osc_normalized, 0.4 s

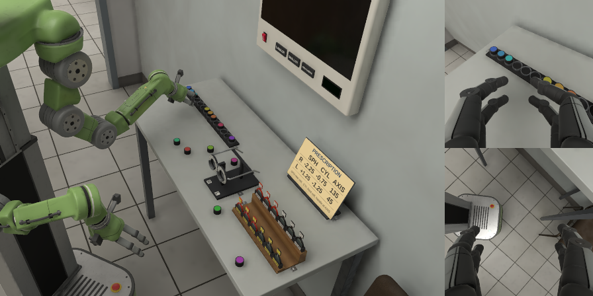R 383 -40 105, 4 31 -95, 99 12 9, 126, tips 18 -74 147, 18 74 147, -18 74 147, -18 -74 147. L 177 732 86, 4 72 -69, 100 -5 0, 36, tips 18 26 147, 18 -26 147, -18 -26 147, -18 26 147. Base. Camera 945 -613 1100, -31 70 -64, 91 42 3

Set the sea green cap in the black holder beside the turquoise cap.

[0.000, 0.000, 0.000, 0.000, 0.000, 0.000, -1.00, 0.000, 0.000, 0.000, 0.000, 0.000, 0.000, 0.000, 0.000, 0.000, 0.000, 0.000, 0.000, 0.197, -0.553, -0.004, -0.002, 0.000, -0.331, 0.43, 0.000, 0.000, 0.000, 0.000, 0.000, 0.000, 0.000, 0.000, 0.000, 0.000, 0.000, 0.000, 0.000, 0.000, 0.000]
